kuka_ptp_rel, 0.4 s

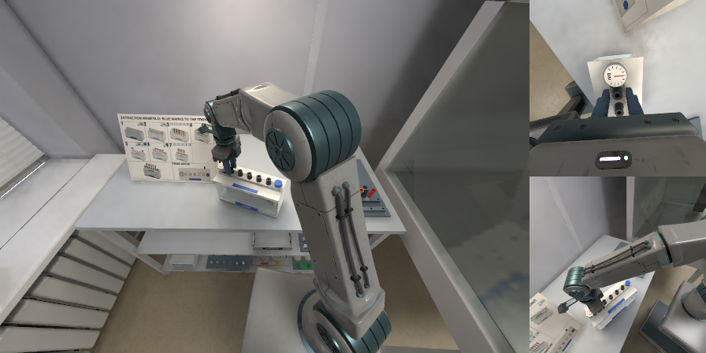R joints -45 26 -2 89 1 66 145, 444 371 172, 0 0 -100, 98 -20 0, 29. Torso joints 481. Base. Camera 2 164 641, 66 12 -74, 17 -98 0

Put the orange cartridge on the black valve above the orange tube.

PTP_REL {A1 3.26, A2 -5.63, A3 -0.70, A4 1.39, A5 0.06, A6 4.25, A7 -5.45}
